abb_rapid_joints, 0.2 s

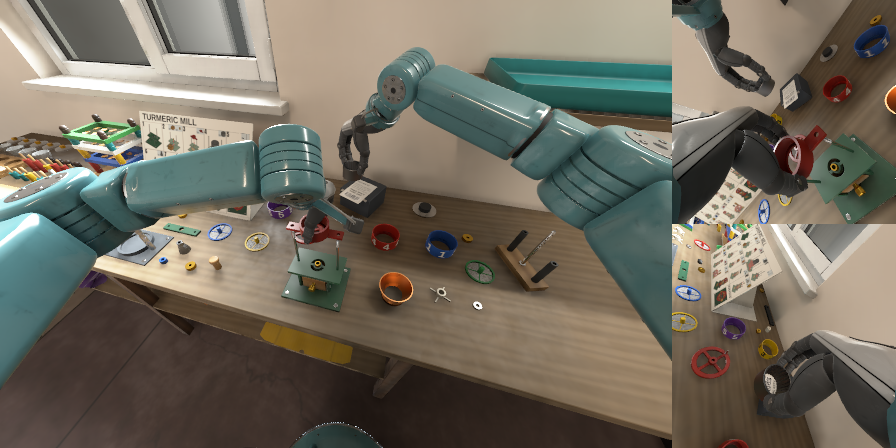R joints 102 17 -79 68 74 -67 23, 653 -42 243, 0 1 -100, 87 49 1, 43, tips 15 17 124, 24 76 125, 6 74 125. L joints 92 21 -77 115 49 -102 66, 486 43 203, 6 20 -98, -96 27 0, 54, tips 15 -10 124, 24 -78 126, 6 -78 125. Torso joints 267. Base. Head 0 45. Camera 166 0 524, 71 0 -71, 0 -100 0
T_ROB_R: MoveAbsJ [101.6,16.9,-79.2,67.8,73.8,-66.7,23.3], vmax, fine, tool0;
T_ROB_R: g_MoveTo 43.4;
T_ROB_R: Set_thumb [15.0,16.6,124.3];
T_ROB_R: Set_index [23.7,75.7,125.3];
T_ROB_R: Set_middle [6.2,74.4,125.3];
T_ROB_L: MoveAbsJ [92.3,20.6,-76.6,115.4,49.2,-101.9,65.6], vmax, fine, tool0;
T_ROB_L: g_MoveTo 53.6;
T_ROB_L: Set_thumb [15.1,-9.5,124.3];
T_ROB_L: Set_index [24.0,-78.3,125.6];
T_ROB_L: Set_middle [6.5,-78.0,125.0];
Set_torso [267.1];
Set_base [0.0,0.0,0.0];
Set_head [0.0,45.0];

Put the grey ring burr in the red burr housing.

T_ROB_R: MoveAbsJ [101.6,17.0,-79.2,67.8,73.8,-66.7,23.3], vmax, fine, tool0;
T_ROB_R: g_MoveTo 28.8;
T_ROB_R: Set_thumb [16.1,27.2,123.3];
T_ROB_R: Set_index [23.0,69.2,124.3];
T_ROB_R: Set_middle [6.2,69.1,124.1];
T_ROB_L: MoveAbsJ [91.8,20.9,-76.9,115.5,48.6,-101.3,65.2], vmax, fine, tool0;
T_ROB_L: g_MoveTo 38.6;
T_ROB_L: Set_thumb [14.1,-21.5,123.3];
T_ROB_L: Set_index [22.5,-72.3,125.3];
T_ROB_L: Set_middle [6.5,-73.0,124.1];
Set_base [0.0,-0.1,0.0];
